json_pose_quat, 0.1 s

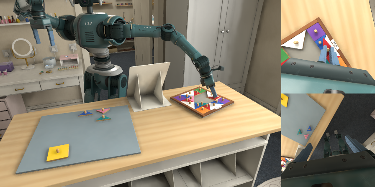R 416 18 405, 0 0 -100, 0 -100 0, 110. L -8 843 84, -13 41 -90, 95 30 0, 11. Base. Camera 1074 1006 613, -76 -47 -45, -51 86 -4
{"right": {"position": [0.416, 0.018, 0.405], "rotation": [0.000, -1.000, 0.000, 0.000], "gripper": 0.110}, "left": {"position": [-0.008, 0.843, 0.084], "rotation": [0.176, -0.575, -0.788, -0.131], "gripper": 0.011}, "base": [0.000, 0.000, 0.000]}

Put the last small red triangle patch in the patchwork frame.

{"right": {"position": [0.416, 0.018, 0.404]}, "left": {"position": [-0.062, 0.836, 0.078], "rotation": [0.166, -0.616, -0.758, -0.137], "gripper": 0.000}}
